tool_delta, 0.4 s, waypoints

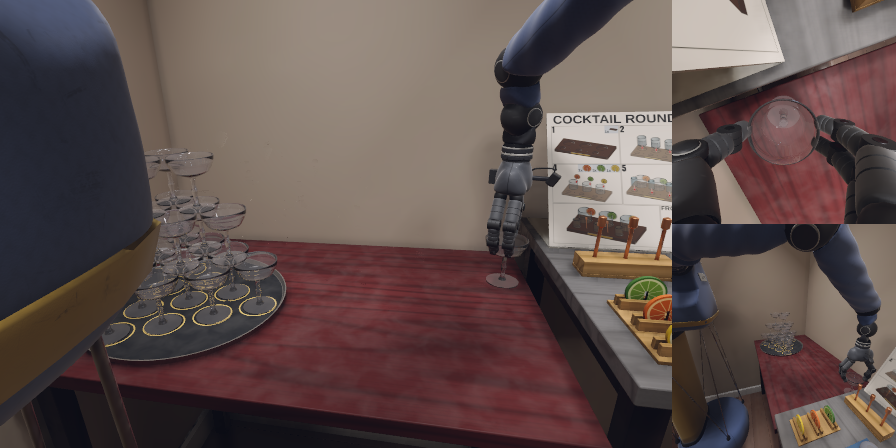R 369 339 816, 1 100 0, -57 0 -82, 81, tips 0 -54 177, 15 49 178, -15 49 178. Camera 446, -1 34 94, 100 3 0

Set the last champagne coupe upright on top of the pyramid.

R482514449500500500485t500511499i500492499m500491499
